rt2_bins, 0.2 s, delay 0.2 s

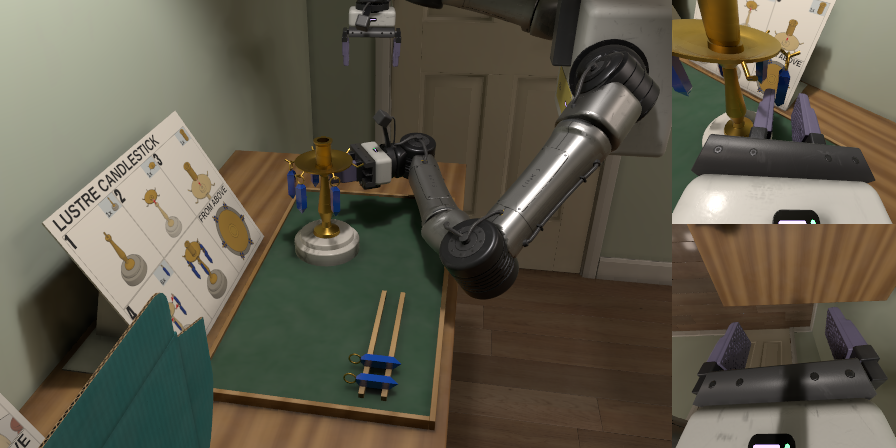R 494 -3 287, 2 3 -100, 99 15 3, 94. L 527 257 145, 88 48 0, 48 -88 0, 24. Base. Camera 286 1350 676, 18 -84 -50, -98 -20 -3

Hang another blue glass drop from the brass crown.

0 128 128 128 128 128 128 0 112 159 129 124 138 107 174 128 128 128
